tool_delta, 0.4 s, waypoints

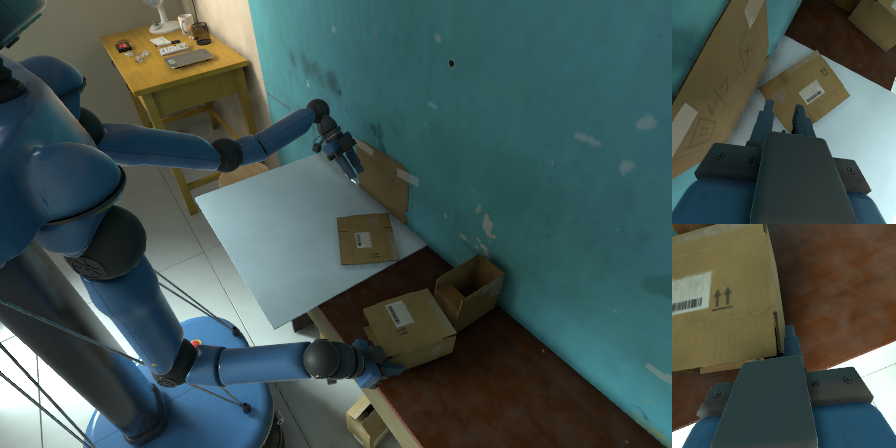R 82 897 476, 73 64 24, 31 0 -95, 6. L 13 743 1064, 49 76 -42, -65 0 -76, 29. Camera 925, -5 67 74, 100 7 0

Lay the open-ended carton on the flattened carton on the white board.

R517488473500500500501
